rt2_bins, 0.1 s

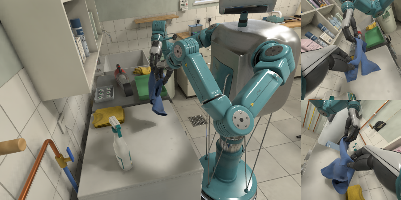R 439 -82 1185, 7 14 -99, 49 86 16, 0, tips 17 55 122, 22 71 125, 4 65 126. L 437 87 1185, 8 -15 -99, -50 85 -17, 0, tips 13 -49 123, 19 -64 126, 5 -65 125. Base. Camera 578 795 1555, -8 -84 -53, -98 16 -10

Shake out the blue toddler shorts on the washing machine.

0 128 128 128 128 128 128 255 128 128 128 128 128 128 128 128 128 128 128 128 128 128 128 255 128 128 128 128 128 128 128 128 128 128 128 128
